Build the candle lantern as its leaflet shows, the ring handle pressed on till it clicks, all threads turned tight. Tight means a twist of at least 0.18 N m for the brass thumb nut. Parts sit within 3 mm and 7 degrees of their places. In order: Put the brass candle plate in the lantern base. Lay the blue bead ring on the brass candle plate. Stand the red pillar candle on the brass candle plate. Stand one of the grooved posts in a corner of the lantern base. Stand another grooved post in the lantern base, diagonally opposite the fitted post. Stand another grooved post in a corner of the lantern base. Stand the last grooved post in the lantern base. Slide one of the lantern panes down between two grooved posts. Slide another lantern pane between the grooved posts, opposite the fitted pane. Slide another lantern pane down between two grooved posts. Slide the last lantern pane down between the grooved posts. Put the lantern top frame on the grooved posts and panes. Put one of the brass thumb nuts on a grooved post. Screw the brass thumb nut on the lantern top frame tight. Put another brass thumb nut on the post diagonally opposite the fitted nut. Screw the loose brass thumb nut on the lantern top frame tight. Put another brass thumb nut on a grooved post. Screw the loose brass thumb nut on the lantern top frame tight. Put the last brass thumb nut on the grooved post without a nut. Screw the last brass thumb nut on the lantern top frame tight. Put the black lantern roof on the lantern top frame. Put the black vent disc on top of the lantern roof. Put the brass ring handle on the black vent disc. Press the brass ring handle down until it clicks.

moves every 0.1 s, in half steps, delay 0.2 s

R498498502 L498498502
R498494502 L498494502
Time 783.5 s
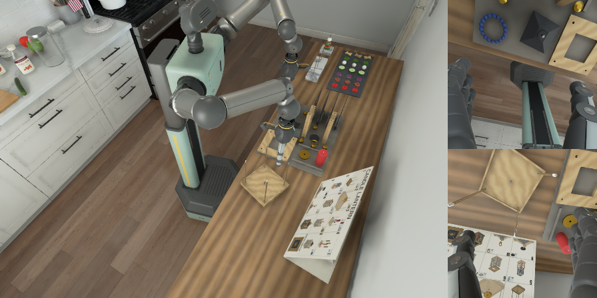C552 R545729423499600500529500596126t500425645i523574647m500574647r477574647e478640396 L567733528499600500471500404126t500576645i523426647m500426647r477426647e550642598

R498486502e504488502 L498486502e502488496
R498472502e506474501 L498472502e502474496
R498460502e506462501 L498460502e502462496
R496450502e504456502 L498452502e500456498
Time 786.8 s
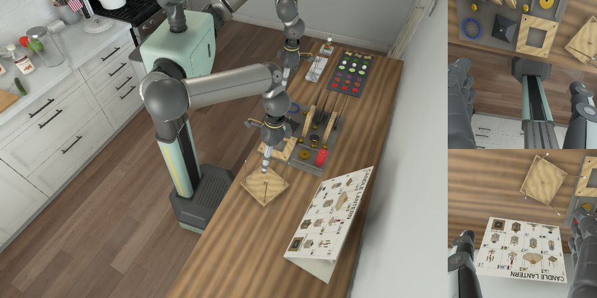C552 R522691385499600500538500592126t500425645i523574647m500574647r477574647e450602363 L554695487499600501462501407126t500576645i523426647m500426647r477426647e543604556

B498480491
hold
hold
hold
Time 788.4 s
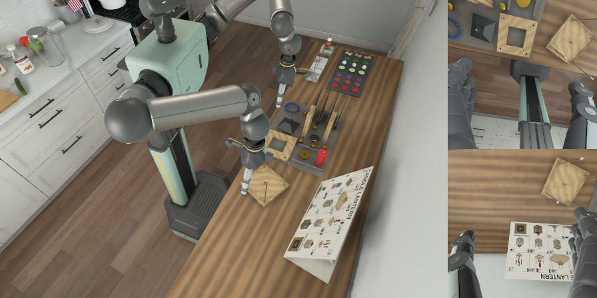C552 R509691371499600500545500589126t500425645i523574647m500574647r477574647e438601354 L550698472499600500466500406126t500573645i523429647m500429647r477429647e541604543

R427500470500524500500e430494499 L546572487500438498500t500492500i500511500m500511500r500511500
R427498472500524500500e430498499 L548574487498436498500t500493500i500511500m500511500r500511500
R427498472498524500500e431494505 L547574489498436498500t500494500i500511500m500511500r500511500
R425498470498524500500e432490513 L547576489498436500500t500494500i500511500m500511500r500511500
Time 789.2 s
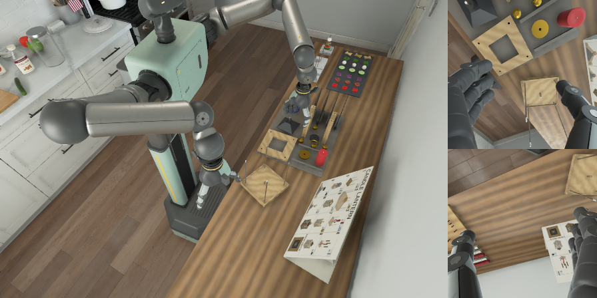C552 R478691357500600500573500569126t500425645i523574647m500574647r477574647e405599354 L569728466499600500551501414084t500555646i523453647m500453647r477453647e552625531

R425498470500524502500e443494528 L548576487498436498500t500485499i500511499m500511499r500511499
R427498472498524502500e450486535 L543578489498440498500t500499500i500501500m500501500r500501500
R426498474498524502500e452488537 L539584488498446498500t500497500
R427498472500524502500e452496531 L531586491500458500500
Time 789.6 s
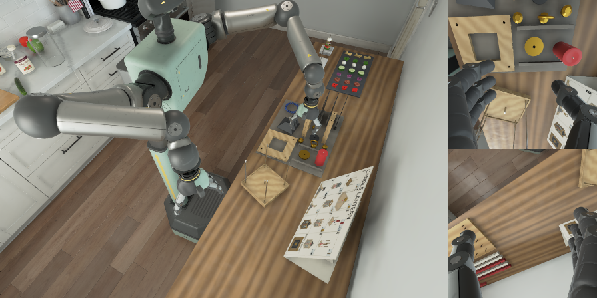C552 R463691350500600501584499554126t500425645i523574647m500574647r477574647e390599359 L579744462499600500585501447073t500548645i523457647m500457647r477457647e554638524

R427498472500524500500e455504527 L523586494500466500500
R427498470500524500500 L514580497498478498500
R427498472500522502500 L508570501498490498500i500499500m500499500r500499500
R427498472498522502500 L504552502500496498500
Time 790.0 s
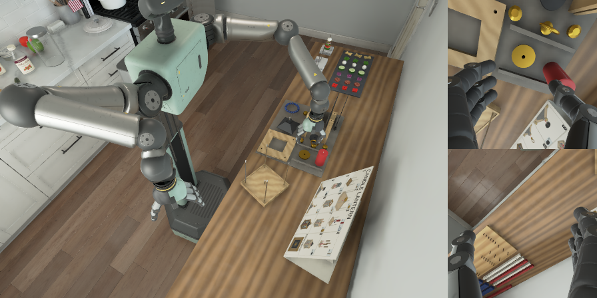C552 R447691343500600500592500538126t500425645i523574647m500574647r477574647e378598367 L587763460499600500598501479071t500546645i523457647m500457647r477457647e554653515

R427498472498524500500 L500534502
R427498472500524500500 L500516504
R427498472500524502500
R429498472500524502500e478508518 L498498502498500500500
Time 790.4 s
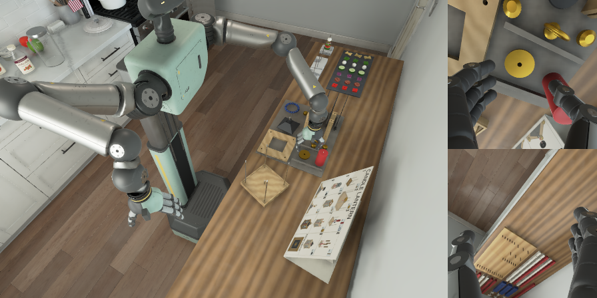C552 R430691336501600500598499519126t500425645i523574647m500574647r477574647e367599376 L588776460500600500599500484071t500546645i523456647m500456647r477456647e553662511

R436498475500522500500e478510514
R450498481500516500500
R465498488498510502500
R482498496498506502500
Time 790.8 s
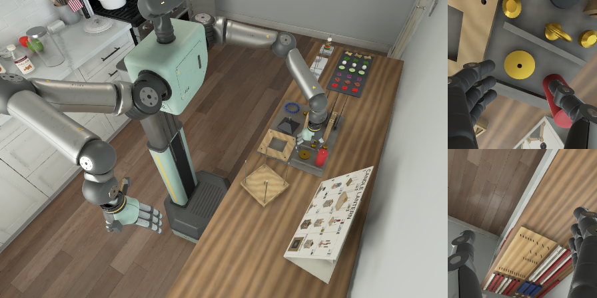C552 R417691330501600501600499504126t500425645i523574647m500574647r477574647e363600380 L588776460500600500599500484071t500546645i523456647m500456647r477456647e553662512

hold
hold
hold
hold
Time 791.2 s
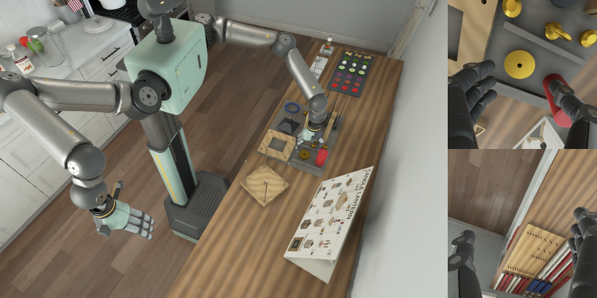C552 R412691328500600500600500499126t500425645i523574647m500574647r477574647e362600381 L588776460500600500599500484071t500546645i523456647m500456647r477456647e553662511

R497498506 L498496504
R495496506
R497496506
L498498504
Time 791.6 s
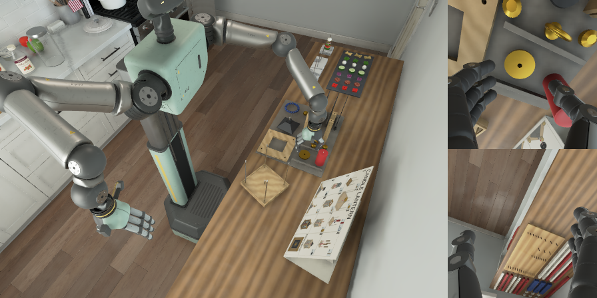C552 R412691328500600500600500499126t500425645i523574647m500574647r477574647e362600381 L588776460500600500599500484071t500546645i523456647m500456647r477456647e553662512

hold
hold
L498518504
L495538506
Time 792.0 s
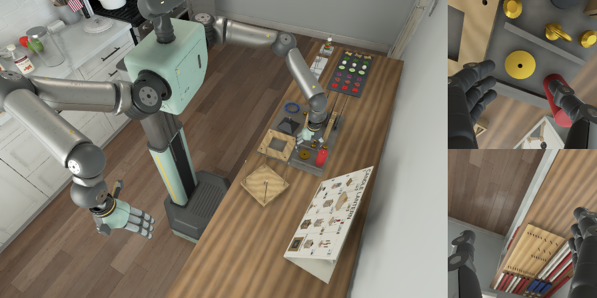C552 R412691328500600500600500499126t500425645i523574647m500574647r477574647e362600382 L588776460500600500599500484071t500546645i523456647m500456647r477456647e553662512

L493552505
L495558506
L497548506500500500500
L498534504
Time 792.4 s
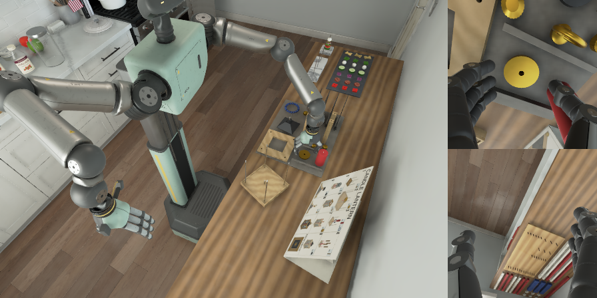C552 R412691328500600500600500499126t500425645i523574647m500574647r477574647e362600381 L587784460500600500599500484071t500546645i523456647m500456647r477456647e551667510

L498516502
L498504502
hold
Lt500499500i500502500m500502500r500502500
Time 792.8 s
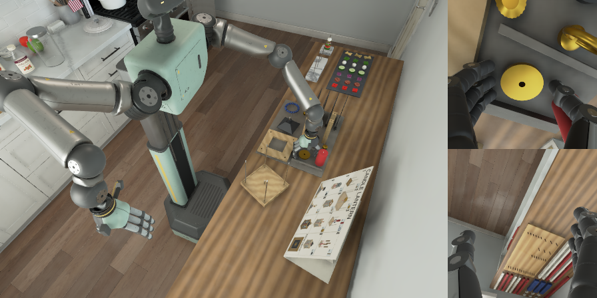C552 R412691328500600500600500499126t500425645i523574647m500574647r477574647e362600382 L587791460500600500599500484072t500546645i523456647m500456647r477456647e549673507

Lt500495500i500505500m500505500r500505500
Lt500492500i500509500m500509500r500509500
Lt500489500i500512500m500512500r500511500
Lt500488500i500512500m500512500r500512500
Lt500488500i500512500m500512500r500512500
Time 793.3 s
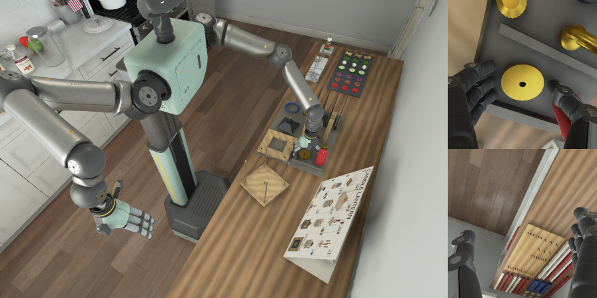C552 R412691328500600500600500499126t500425645i523574647m500574647r477574647e362600381 L587791460499600500599501484063t500541645i523461647m500461647r477461647e549673507

Lt500499500i500508500m500501500r500508500
Lt500498499i500499500m500503500r500499500
Lt500494498i500498499m500505499r500497499
Lt500491498m500507499r500498499
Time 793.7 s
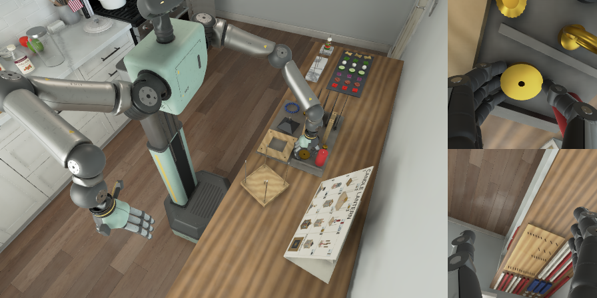C552 R412691328500600500600500499126t500425645i523574647m500574647r477574647e362600381 L587790460499600500599501484055t500536646i523472647m500464647r477472647e549673507

Lt500492498i500500499
L498498504t500491499i500502500m500508500r500503500
L498496504t500492499m500508499
Lm500510499r500502500
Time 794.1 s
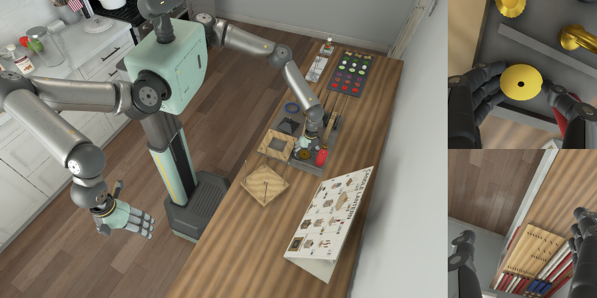C552 R412691328500600500600500499126t500425645i523574647m500574647r477574647e362600381 L587791460499600500599501484053t500534645i523470646m500463647r477470646e549673507

Li500503500m500511499
hold
hold
L498480502
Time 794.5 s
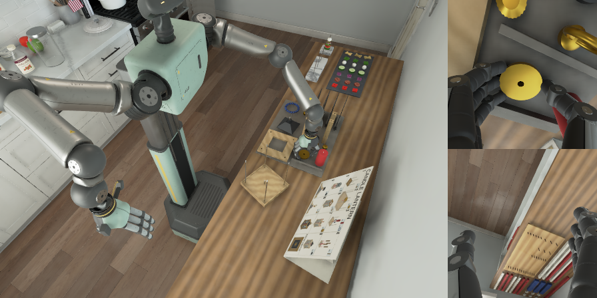C552 R412691328500600500600500499126t500425645i523574647m500574647r477574647e362600382 L587790460500600500599500484053t500534645i523471646m500463647r477471646e549672507

L498458502
L492438497500502500500
L483426492500506500500
L472418483500510500500
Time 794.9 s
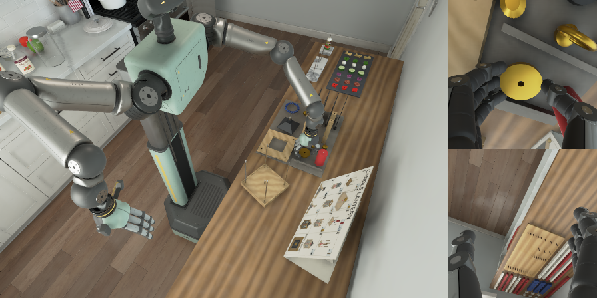C552 R412691328500600500600500499126t500425645i523574647m500574647r477574647e362600382 L587785460500600500599500484053t500534645i523471646m500463647r477471646e551669509

L460416476500514500500
L449416466500518500500e507440495
L444420460500520500500
L436424455500524502500
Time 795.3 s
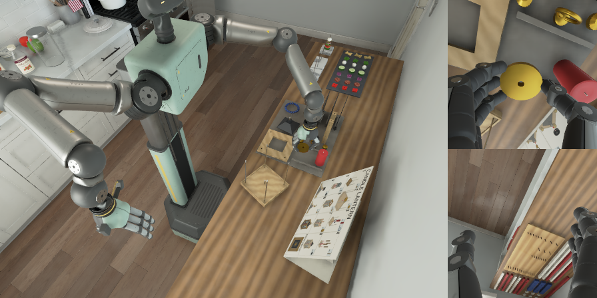C552 R412691328500600500600500499126t500425645i523574647m500574647r477574647e362600382 L579765454501600500596499473053t500534645i523471646m500463647r477471646e554654513

L431428452502526502500
L427432448502528500500
L424436444500528500500
L419444445500530500500
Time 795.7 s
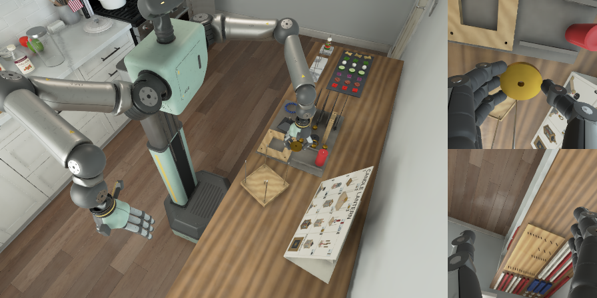C552 R412691328500600500600500499126t500425645i523574647m500574647r477574647e362600382 L566752445500600500591500458053t500534645i523471646m500463647r477471646e553646510

L420450443500530502500
L416454441500530502500
L416460441500530500500e469470436
L423468446500528500500
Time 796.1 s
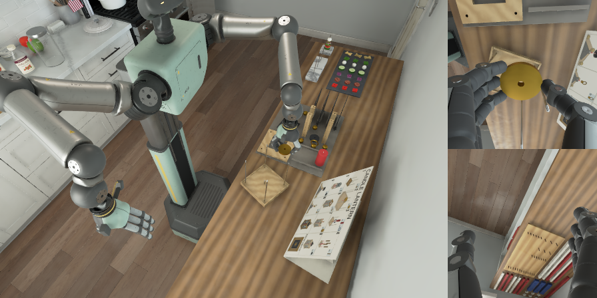C552 R412691328500600500600500499126t500425645i523574647m500574647r477574647e362600382 L550740432500600500579500439053t500534645i523471646m500463647r477471646e550639501

R498498504 L433474453500526500500
L451482467500520500500
L468488481498512502500
L485494492
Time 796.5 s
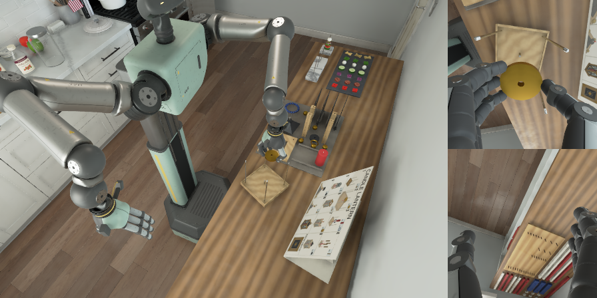C552 R412691328500600500600500499126t500425645i523574647m500574647r477574647e362600382 L533734419501600501564500423053t500534645i523471646m500463647r477471646e542633487

hold
L500498504500500500500
hold
L498500502
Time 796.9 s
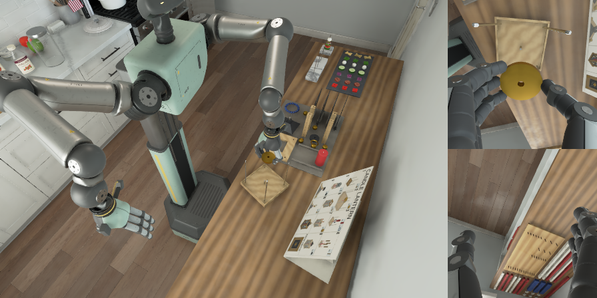C552 R412691328500600500600500499126t500425645i523574647m500574647r477574647e362600382 L531733418500600500562500422053t500534645i523471646m500463647r477471646e542633486

L496514504
L495532508502500500500
L497554508
L499570506
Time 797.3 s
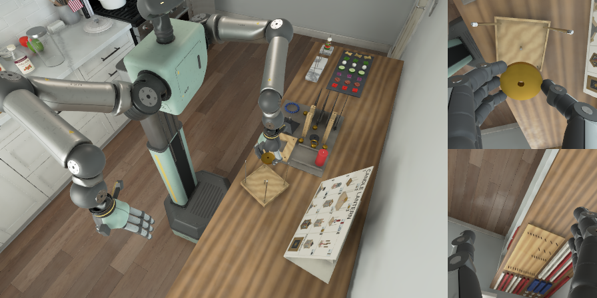C552 R412691328500600500600500499126t500425645i523574647m500574647r477574647e362600382 L531735418500600500562500422053t500534645i523471646m500463647r477471646e542634486

L500586504
L500594502
L498598502
L498594504
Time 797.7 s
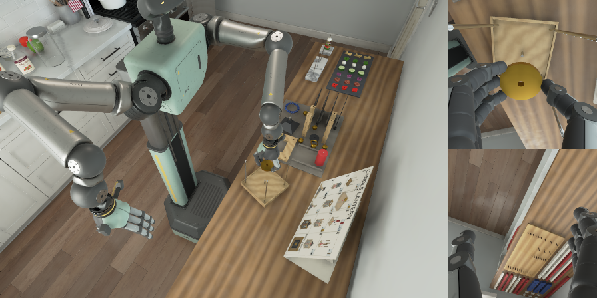C552 R412691328500600500600500499126t500425645i523574647m500574647r477574647e362600382 L531755419499600501562501422053t500534645i523471646m500463647r477471646e541647482

L500588504
L500572502
L500550502
L500532504
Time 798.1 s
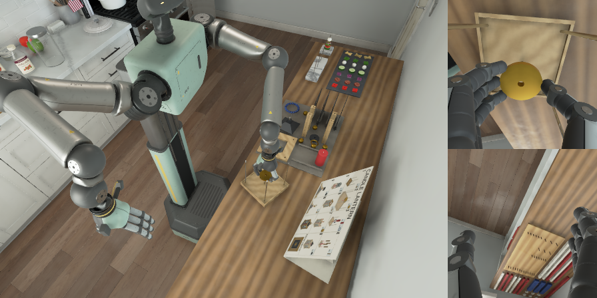C552 R412691328500600500600500499126t500425645i523574647m500574647r477574647e362600382 L531774418499600501562501422053t500534645i523471646m500463647r477471646e538660479

L498514502
L498504504
hold
hold
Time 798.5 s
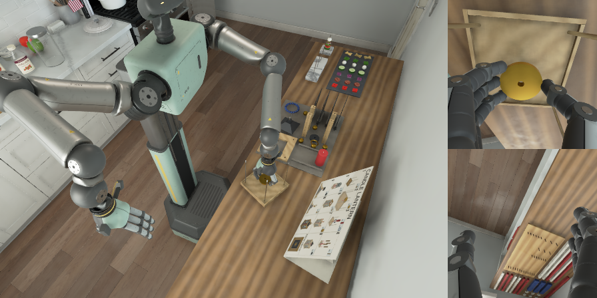C552 R412691328500600500600500499126t500425645i523574647m500574647r477574647e362600382 L530779418499600501562501422053t500534645i523471646m500463647r477471646e537663479

L500504504500500498500
L500510504e491502487
L498516504502500498500
L500518502
L500526502
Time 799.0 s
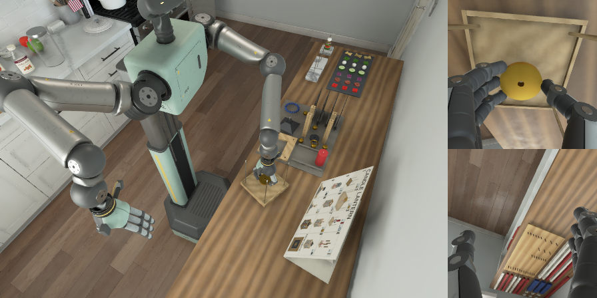C552 R412691328500600500600500499126t500425645i523574647m500574647r477574647e362600382 L531780419500600501562501422053t500534645i523471646m500463647r477471646e537664478

L500528502e490532499
L500524504e493532505
L500514504e495524506
L500506504e496512500
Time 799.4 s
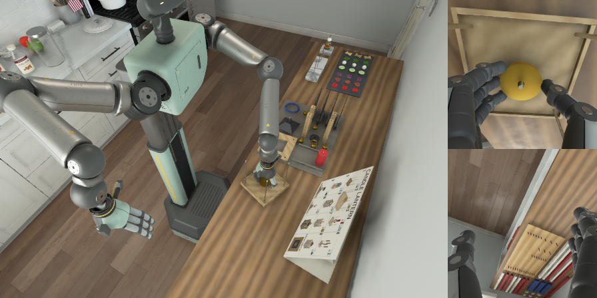C552 R412691328500600500600500499126t500425645i523574647m500574647r477574647e362600382 L531786419501600502562501422053t500534645i523471646m500463647r477472646e535670477

hold
Li500502499m500509498
hold
Lt500494499i500501499m500507499
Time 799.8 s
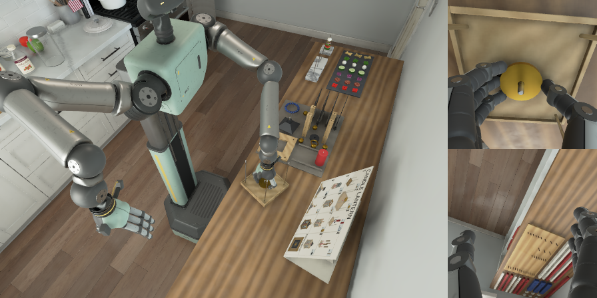C552 R412691328500600500600500499126t500425645i523574647m500574647r477574647e362600382 L531788419501600502562501422053t500534645i523472646m500464647r477472646e534671477

Lt500498500i500501500m500502500
Lt500501500i500500501m500500501r500499500
Li500499500m500499500
Lt500501500i500499500m500499500r500498500
Lt500501500i500498500m500498500r500498500
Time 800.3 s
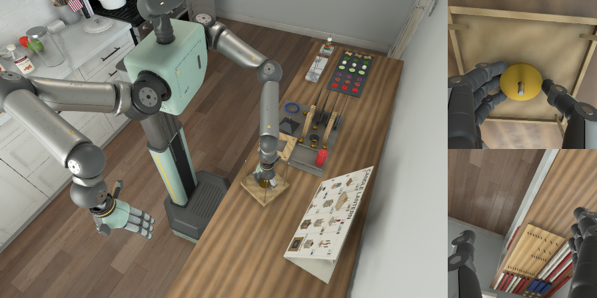C552 R412691328500600500600500499126t500425645i523574647m500574647r477574647e362600382 L531788419501600502562501422055t500536645i523471646m500463647r477471646e535671477

Lt500503500i500496500m500496500r500496500
Lt500507500i500491500m500492500r500491500
Lt500510499i500489500m500489499r500489500
L498500502t500510499i500491500m500490499
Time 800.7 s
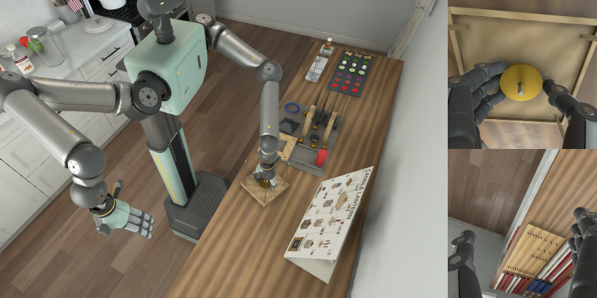C552 R412691328500600500600500499126t500425645i523574647m500574647r477574647e362600382 L531788419501600502562501422058t500537645i523469646m500461647r477468646e535671477

Lt500505499
Lt500501500m500501500r500496500
L498496502t500498501m500504501r500496501
L498480502m500506500
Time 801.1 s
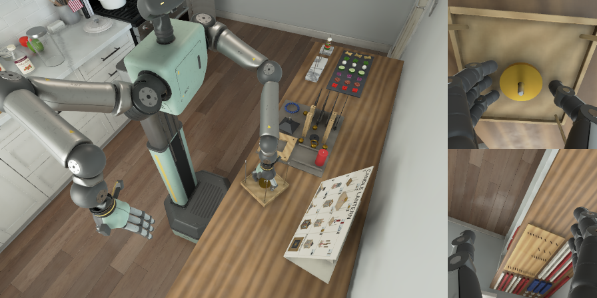C552 R412691328500600500600500499126t500425645i523574647m500574647r477574647e362600382 L531788419501600502562501422077t500546644i523459646m500451646r477460646e534671477

L500462504m500505500
L500440504t500499500r500501500
L500422502
L500414504
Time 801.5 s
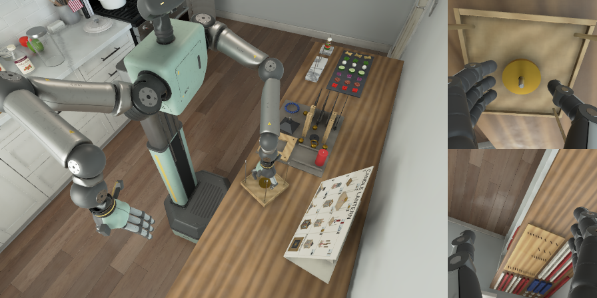C552 R412691328500600500600500499126t500425645i523574647m500574647r477574647e362600382 L531783419501600502562501422070t500544645i523459646m500456646r477456647e536669478

L498410504
L498410504
L498408502
L498408502
